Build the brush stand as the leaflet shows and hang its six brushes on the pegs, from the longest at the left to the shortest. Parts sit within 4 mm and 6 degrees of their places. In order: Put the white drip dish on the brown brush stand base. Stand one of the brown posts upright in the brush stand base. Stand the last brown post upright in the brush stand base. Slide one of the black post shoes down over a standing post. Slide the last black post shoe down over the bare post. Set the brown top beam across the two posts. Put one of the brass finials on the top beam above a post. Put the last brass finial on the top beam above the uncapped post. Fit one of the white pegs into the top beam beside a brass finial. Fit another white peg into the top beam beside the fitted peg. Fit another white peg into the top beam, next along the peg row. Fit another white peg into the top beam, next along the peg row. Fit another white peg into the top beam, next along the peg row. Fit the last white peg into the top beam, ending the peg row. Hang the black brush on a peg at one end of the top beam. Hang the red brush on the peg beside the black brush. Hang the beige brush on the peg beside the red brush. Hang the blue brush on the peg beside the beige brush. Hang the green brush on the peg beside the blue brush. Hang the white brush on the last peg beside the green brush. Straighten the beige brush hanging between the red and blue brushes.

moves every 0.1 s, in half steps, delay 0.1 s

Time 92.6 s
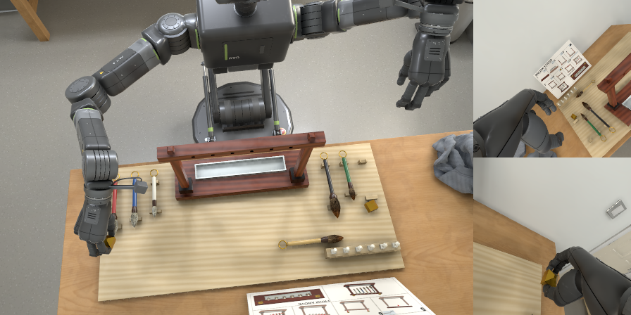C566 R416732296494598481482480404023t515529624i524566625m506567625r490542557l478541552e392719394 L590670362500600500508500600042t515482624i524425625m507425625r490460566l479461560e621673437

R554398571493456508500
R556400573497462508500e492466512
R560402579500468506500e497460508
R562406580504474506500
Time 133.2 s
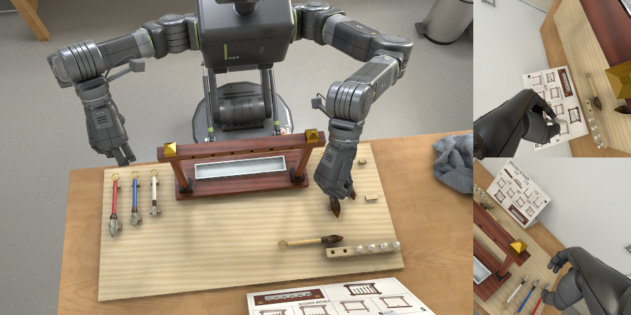C566 R433693341500600500527500404040t515519624i524575625m506574625r490540566l479539559e387697405 L557695316553577464576475560001t515465624i516441625m507456564r490458558l478459552e593684399

L449452582492566474500i502512496l500499499e527486526
L449458582488566473500m500500499
L449466584485564470500
L449476582481564468500
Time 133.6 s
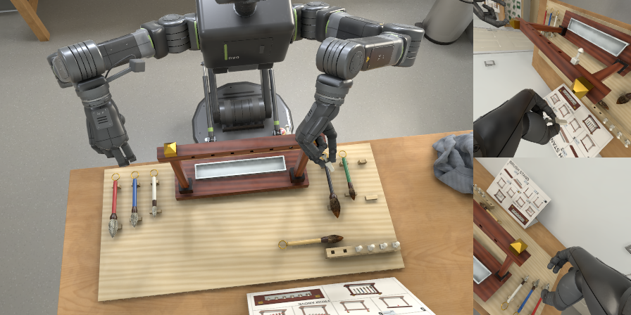C566 R433693341500600500527500404040t515519624i524575625m506574625r490540566l479539559e387698404 L547685331544564437589463525001t515464624i516441625m507455563r490457556l478458551e599680405

L449484582480562466500
L450492580478562463500e520496517
L451502577475560460500
L453510573475558456500
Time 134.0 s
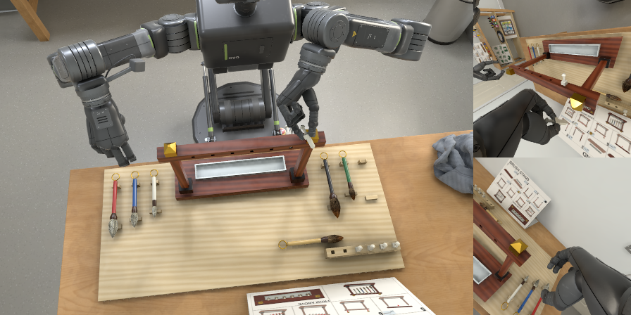C566 R433692341500600500527500404040t515519624i524575625m506574625r490540566l479539559e387697404 L536681345525544414582443495001t515464624i516441625m507455563r490457556l478458551e604680409

L454522567473554453500
L457528559474550451500
L461540553473548447500
L464550545475546443500
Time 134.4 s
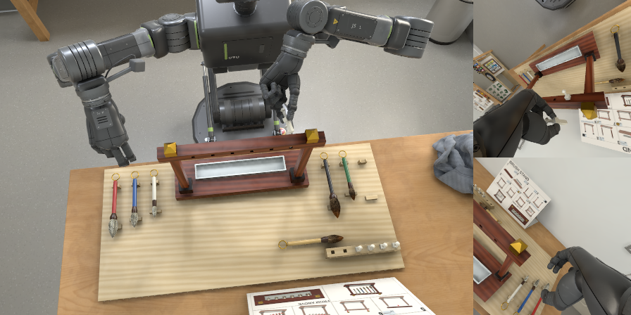C566 R433693341500600500527500404040t515519624i524575625m506574625r490540566l479539559e387697405 L526685357502522403555418483001t515464624i516441625m507455563r490457556l478458551e605679410

L470560534475542441500e489496494
L478566522477536444500e487496494
L485562512480528451500
L492552506485520461500
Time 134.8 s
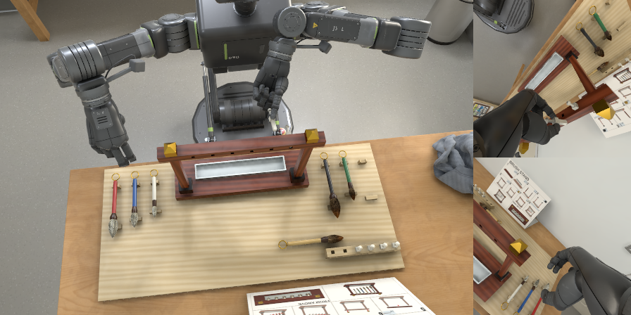C566 R433693341500600500527500404040t515519624i524575625m506574625r490540566l479539559e387697404 L519696363481508402516402489001t515464624i516441625m507455563r490457556l478458551e604679409

L496532501493510477500t502489496i502511496
L499514502t501493498i501507498
L501502503499502497500t501495499i501505499m500500501r499500501l501501501
Lm500501502
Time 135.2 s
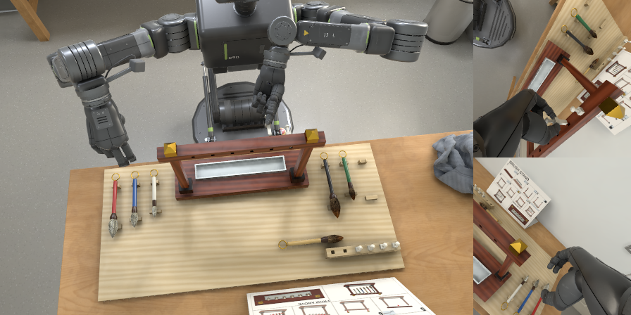C566 R433693341500600500527500404040t515519624i524575625m506574625r490540566l479539559e387697404 L518702363476507403501400493001t515465624i516441625m507455563r490457556l478458551e602679407

Lr500501502l501501502
Ll501501501
Lm500500501
Ll501501501
hold
Ll501501501
hold
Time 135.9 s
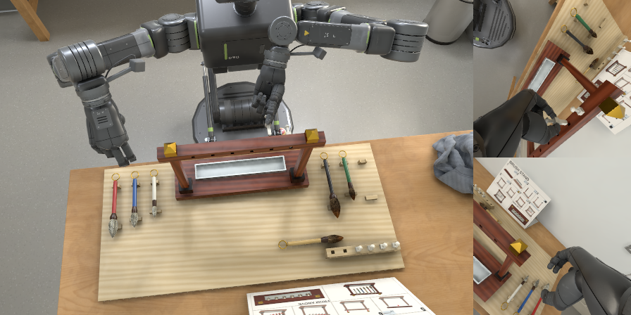C566 R433692341500600500527500404040t515519624i524575625m506574625r490540566l479539559e387697404 L518702363475506403501400493001t515465625i516441626m507456565r490458559l479461554e602679408

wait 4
L501498503504502501500
L500496500507508504500
L501494496506510506500
L504496495505506504500
L504498493
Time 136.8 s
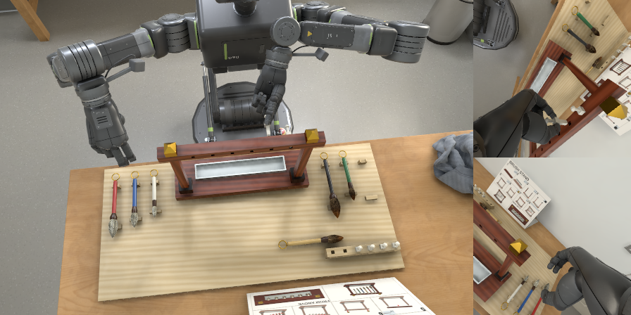C566 R433692341500600500527500404040t515519624i524575625m506574625r490540566l479539559e387697404 L517702363472509405502401490001t515465625i516441626m507456565r490458559l479461554e604681408

L501498492500500500500
L501498490
L504498489
L504498489
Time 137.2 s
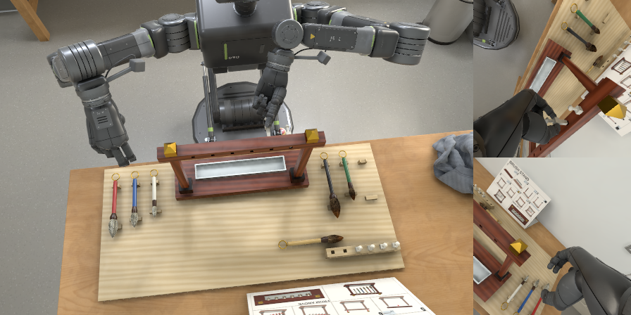C566 R433692341500600500527500404040t515519624i524575625m506574625r490540566l479539559e387697404 L518702361471510405503401489001t515465625i516441626m507456565r490458559l479461554e604682407

L504498489
L503498491
L503498491
L503498491
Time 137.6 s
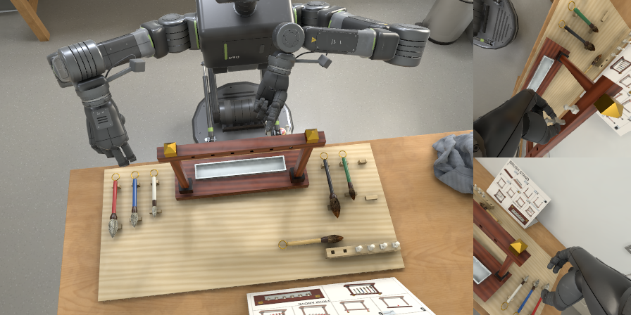C566 R433692341500600500527500404040t515519624i524575625m506574625r490540566l479539559e387697404 L518702358471510405503401489001t515465625i516441626m507456565r490458559l479461554e604683407

L504498489
L504498489
L504498489
L503498492
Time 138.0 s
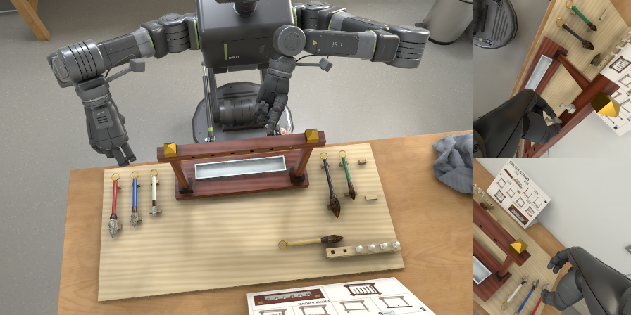C566 R433692341500600500527500404040t515519624i524575625m506574625r490540566l479539559e387697404 L518702356471510405503401489001t515465625i516441626m507456565r490458559l479461554e604683406

L501498496
hold
hold
Lt501495499l500501500
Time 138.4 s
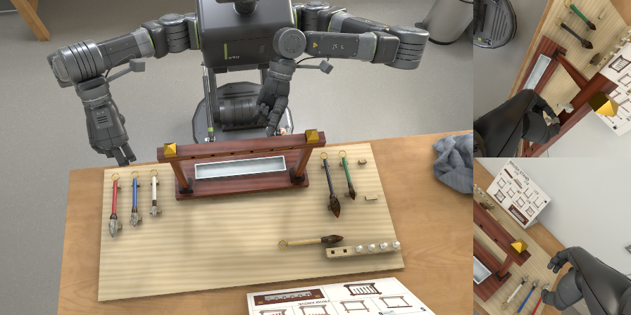C566 R433692341500600500527500404040t515519624i524575625m506574625r490540566l479539559e387697404 L518702354471510405503401489001t515465625i516441626m507456565r490458559l479461554e604684406

L503498505t500498499i500502499
L501498503t500501500i500499500l500499500
Ll500499500
Lt500502500i500498500
L502498507t500502500i500498500
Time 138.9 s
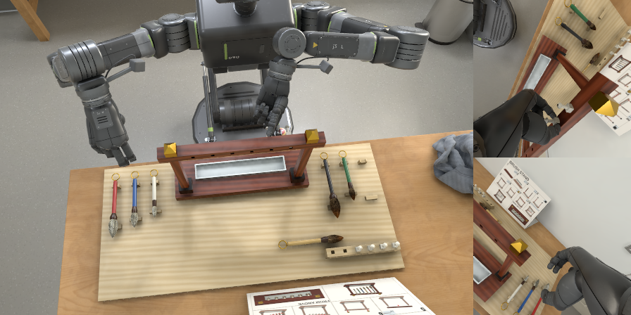C566 R433692341500600500527500404040t515519624i524575625m506574625r490540566l479539559e387697404 L518702354471510405503401489003t515466625i516440626m507456565r490458558l479460553e604684406

L500498519t500504500i499496500
L499498534t500509500i499491500m500500502r500500502l500500502
L499504548t500509500i499491500m499499504l500500503
L497514552m499500504r500503504l500500503
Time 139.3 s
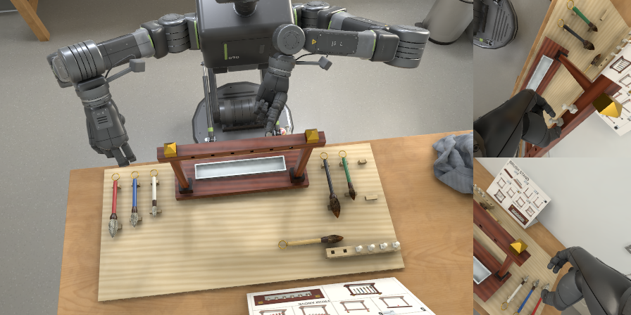C566 R433693341500600500527500404040t515519624i524575625m506574625r490540566l479539559e387697404 L518702358471510405503401489013t515472625i515433626m507456566r490458559l479460554e604683406

L499526542i500498500m500499504r500502504l500500503
L501530528m500500502e502502501
L503526511m500500502r500500502e504502501
L503514503m500500502r500500502l500500502e502502501
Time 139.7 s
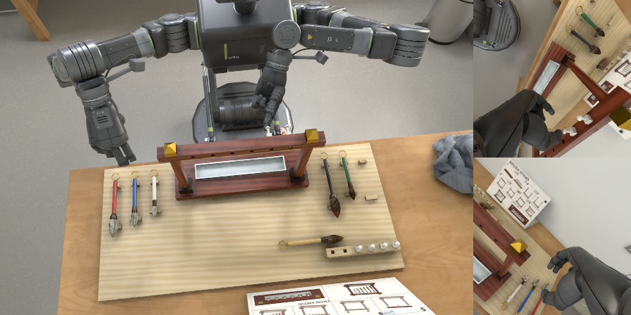C566 R433693341500600500527500404040t515519624i524575625m506574625r490540566l479539559e387697404 L518707365471510405503401489020t515477625i515429626m506455571r490460564l478461558e604683407

L502504494
L503500491m500500502l501500501
L504498487r500499501
L504498489
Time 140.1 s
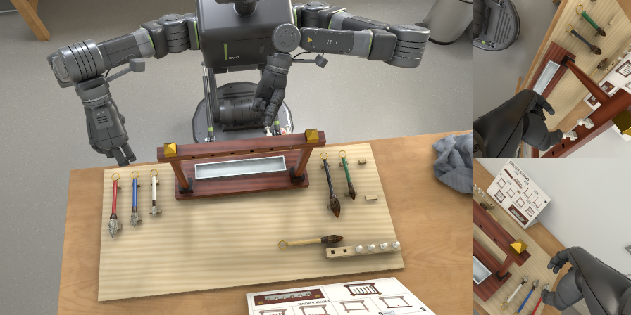C566 R433692341500600500527500404040t515519624i524575625m506574625r490540566l479539559e387697404 L518709364471510405503401489020t515477625i515429626m506455573r490460565l479461559e605683407

L503498499m500501501
L501498511
L502496520499500502500
L509494524503500505500
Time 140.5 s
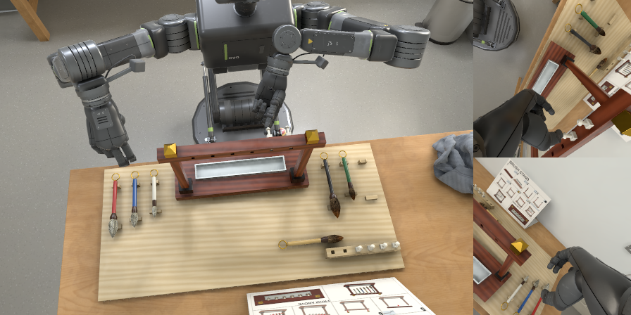C566 R433693341500600500527500404040t515519624i524575625m506574625r490540566l479539559e387697404 L518709363471510405503401489019t515477625i515429626m506456574r490460566l479460559e605684407

L525488534508500515500
L544482544513500525500
L566478547521496539500
L583478542528494547500
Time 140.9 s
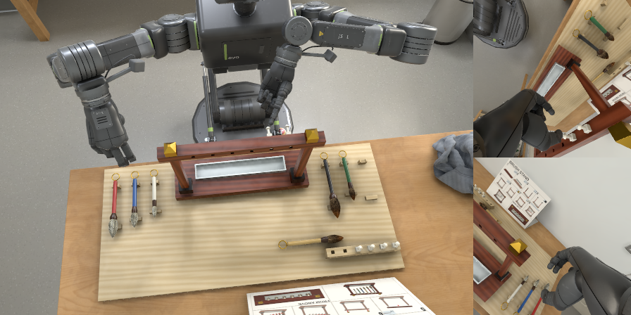C566 R433693341500600500527500404040t515519624i524575625m506574625r490540566l479539559e387697404 L523707370470512405514402483019t515477625i515429626m506457574r490460566l479460559e611685411

L589480525535490554500
L589484511539486555500
L585490492544480552500e559558576
L581496478547476549500
